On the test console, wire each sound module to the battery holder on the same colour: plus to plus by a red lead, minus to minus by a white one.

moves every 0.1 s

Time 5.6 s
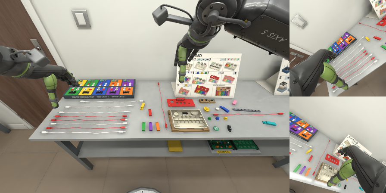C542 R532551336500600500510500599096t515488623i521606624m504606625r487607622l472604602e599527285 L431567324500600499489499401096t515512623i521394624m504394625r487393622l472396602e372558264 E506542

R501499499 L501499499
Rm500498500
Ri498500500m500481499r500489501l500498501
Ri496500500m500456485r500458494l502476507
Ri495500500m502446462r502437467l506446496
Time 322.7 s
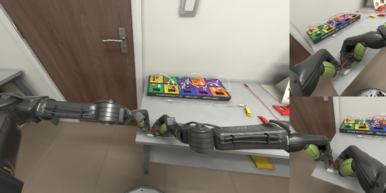C542 R511614314436577505512504599000t516536623i516557625m507545563r490542556l478542551e614566279 L504614316536591481455500411000t515459625i517449625m507457569r490459561l479460555e398563299 E506542

R499482499i502487495e501485502 L473471507500498500500t501491497i501507497
R499467500501499500500t501508498i502491497e502475501 L464474511500496500500t501489496i501509496
R500460505503497498500t501504499i501495499 L457476515501495500500t501488496i501511496m500500499r499499499l500500499
R500462512505493495500m500499501l500499501 L454478518500495500500t502487496i502513496m500499498r499499498l500500498
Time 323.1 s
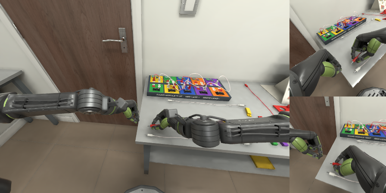C542 R511604315437577505510502599001t515536624i517557625m507545563r490543556l478542551e614557279 L490603321537592484459500409000t514458624i517448625m507456568r490459561l479460555e387556289 E506542

R501471524509486491500r500500501 L453479520500494501500i502514495m500499498e474489465
R501483534513480487500t501506499i501493498 L453480520500494501500t502487495m500499498r500499498l500499498
R502490539515477486500t501507498i501492497 L453480521500494501500t501498499i500501500m500500501r500500501l500500501
R502493539515477485500t501509497i501491497 L452481521500494501500t501499499i500499500m500501504r500501503l501501503
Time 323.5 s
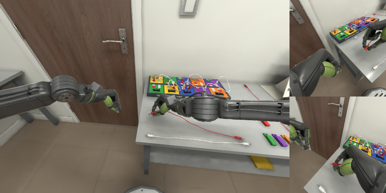C542 R511597328449586504483485597000t515536624i516557625m507544563r490543557l478541552e613547280 L470596331537592487468500405000t514460625i517450625m507455566r490458559l478459553e377554274 E506542

R502492539516477485500t501511497i501490497r500500499e485472507 L452479520501494501500t501497499m500501505r500501505l501501504
R501493537516477485500t501512496i502489496m500501499e481468508 L453480519501494501500t501495498i501502499
R501493533515479487500t501513496i502487495l501501499e477467508 L457481518500494500500t501496499i500499500m500500502l500500502
R501493530513481488500t501514495i502485494e472464508 L462482517500495500500t501497499m500500502r500500502
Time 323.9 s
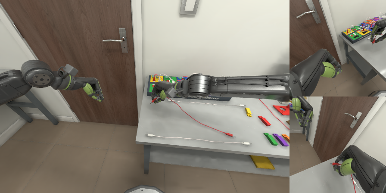C542 R512593344466593510448472581000t515536624i516557625m507545563r490543556l478541551e605533283 L450587340537592491476500403000t514461625i517450625m507456571r490459563l479460557e373553265 E506542

R503494527512484489500e473470507 L471487512500496501500t501496499i500499500
R503494524511486491500t502515495e485492507 L486493505t501496499
R502496520509488492500e499518509 Ll500501501
R502497518508488492500e505532510
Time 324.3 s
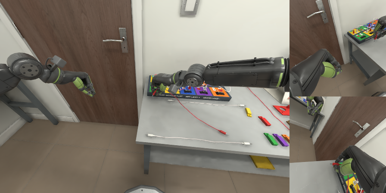C542 R513592356476595519429470563000t515536624i516557625m507545563r490543556l478542551e599529287 L442584344537593492480499402000t514461625i517450625m507456573r490459565l478461558e373553263 E506542

R502496521509486491500e503539512
R502496528512482489500e496543515 Lm500500501
R502495534515478486500 Lt501497499i500498500
R503495536516477485500
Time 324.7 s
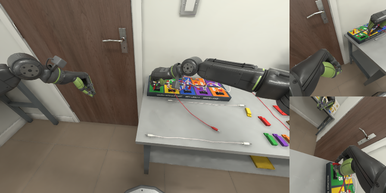C542 R514590368485594530411474538000t515536624i516557625m507545563r490543556l478542551e596546293 L442584343537593492480500402000t514462625i517450625m507457573r490459565l478461559e372553263 E506542

R502494536517477485500 L500499499
R503495536517477485500 Lt501496499i500499500
R503500534515478486500 Lm500500499
R503510529513481488500
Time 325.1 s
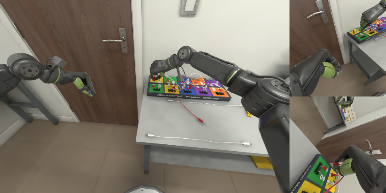C542 R515589384492588547401489502000t515536624i516557625m507545563r490543556l478542551e582553300 L442584343537593492480500402000t514462625i518450625m507456573r490459565l478461559e372553263 E506542

R502520520510487491500
R502527510505494495500
R502524502t501512496i502488496
R502512499t501507498i501493498
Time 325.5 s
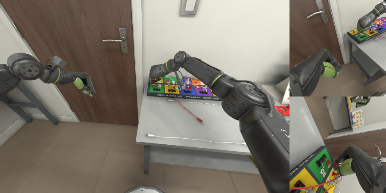C542 R515599390493584554401498489000t515536624i516557625m507545563r490543556l478542551e575559302 L442584343537593492480500402000t514462625i518450625m507456573r490459565l478461559e372553263 E506542

R501501499501500500500t501506498i501494498 Li500498500
R501498499m500499501l500499501 Lt500497499
Rr500500501
hold
Lt501496499l501499499
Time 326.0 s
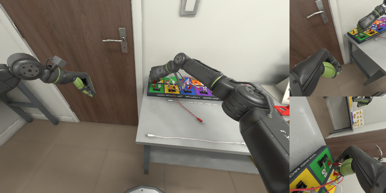C542 R515600390493584554401498489000t515536624i516557625m507544563r490543557l478541552e575559302 L442584343537593492480500402000t514462625i518450625m507456573r490459565l478461559e372553263 E506542

Re499495501 Li500499500
R501498498 Lr500500499
hold
Li500498500
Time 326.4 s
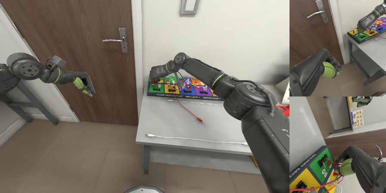C542 R515599390493584554401498489000t515536624i516557625m507544563r490543557l478541552e575558302 L442584343537593492480500402000t514462625i518450625m507456573r490459564l479460558e372553263 E506542

R501499499
hold
hold
hold
Lt500497499
hold
hold
hold
hold
hold
Lm500500499
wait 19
R500501500499500503500
